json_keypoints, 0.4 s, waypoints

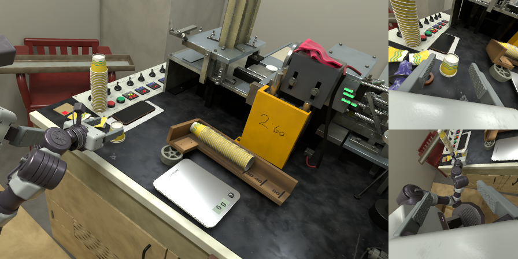R 312 55 395, 2 76 -65, 92 -26 -28, 104. L 433 465 74, 55 78 -29, 82 -57 0, 76. Camera 491 -318 683, 21 77 -60, 98 -13 18
{"right": {"points": [309.3, -36.2, 473.1, 254.5, 71.3, 412.5, 368.8, 38.5, 377.6]}, "left": {"points": [367.2, 370.7, 109.8, 472.2, 437.1, 74.4, 393.6, 492.2, 74.5]}}

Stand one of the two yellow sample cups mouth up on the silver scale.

{"right": {"points": [309.2, -36.5, 473.1, 254.4, 71.0, 412.4, 368.8, 38.2, 377.7]}, "left": {"points": [380.0, 391.5, 85.7, 480.1, 461.3, 50.3, 411.3, 509.5, 50.5]}}
